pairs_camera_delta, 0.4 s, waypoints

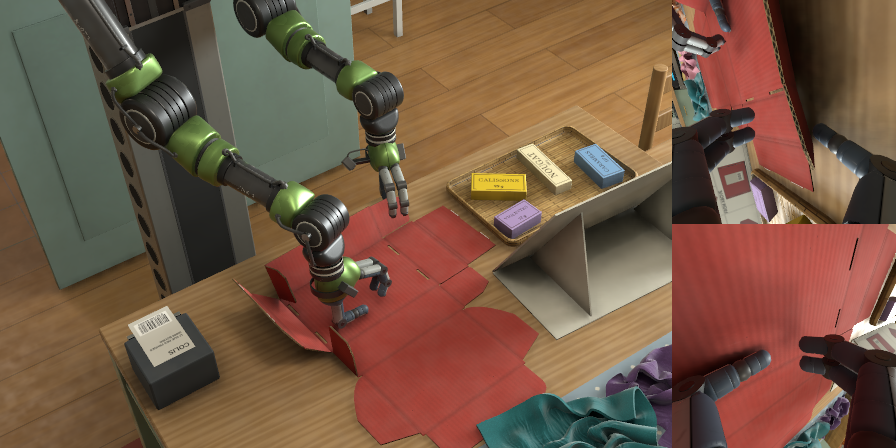R 68 141 1720, 59 38 71, 55 -83 -2, 27, tips 0 -22 129, 12 23 130, -12 23 131. L 116 -21 1850, 20 98 -2, -10 4 99, 60, tips 0 39 137, 12 -38 138, -12 -38 138. Base. Camera 1293, -7 -73 -68

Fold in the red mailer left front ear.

R: position x=+0 y=+6 z=+7 rotation rx=+1.0 ry=+0.3 rz=-1.0 grip=+19 thumb thumb_x=+0 thumb_y=-18 thumb_z=+7 index index_x=+0 index_y=-1 index_z=+0 middle middle_x=+0 middle_y=+0 middle_z=-1 | L: position x=+13 y=+15 z=-54 rotation rx=+1.2 ry=+13.2 rz=+12.4 grip=-1 thumb thumb_x=+0 thumb_y=+0 thumb_z=+0 | base forward=+0 left=+1 turn_left=+0.0
